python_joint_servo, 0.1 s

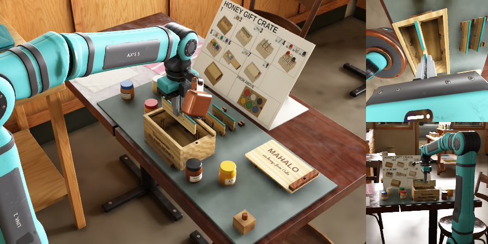R joints 7 -5 112 0 72 102, 593 -66 141, 0 0 -100, 94 -33 0, 3. Camera -256 -649 934, 65 43 -63, 56 -83 1
arm.servo_j([0.123, -0.082, 1.955, 0.000, 1.263, 1.782])
arm.gripper.move(0.003)

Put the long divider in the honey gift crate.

arm.servo_j([0.122, -0.075, 1.977, 0.000, 1.234, 1.784])
arm.gripper.move(0.000)
